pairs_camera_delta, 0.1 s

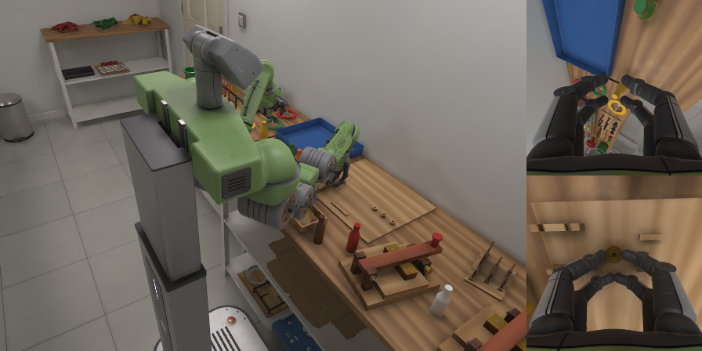R 291 31 1555, -9 76 65, 85 -29 45, 20, tips 19 -18 146, 18 18 146, -18 6 142, -18 -7 142. L 51 -267 1609, 20 48 85, -68 70 -23, 18, tips 18 17 146, 18 -17 146, -18 -17 147, -18 17 147. Base. Camera 961, 4 -80 -59

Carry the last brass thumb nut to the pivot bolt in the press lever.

R: position x=+1 y=-10 z=-8 grip=-15 thumb thumb_x=+0 thumb_y=+11 thumb_z=-4 index index_x=+0 index_y=-16 index_z=-6 middle middle_x=+0 middle_y=-3 middle_z=-2 ring ring_x=+0 ring_y=+3 ring_z=-2 | L: position x=+0 y=+0 z=+0 rotation rx=+0.1 ry=+0.0 rz=+0.0 grip=+1 thumb thumb_x=+0 thumb_y=+0 thumb_z=+0 index index_x=+0 index_y=+1 index_z=+0 middle middle_x=+0 middle_y=+0 middle_z=+0 ring ring_x=+0 ring_y=+0 ring_z=+0 | base forward=+0 left=+0 turn_left=+0.0
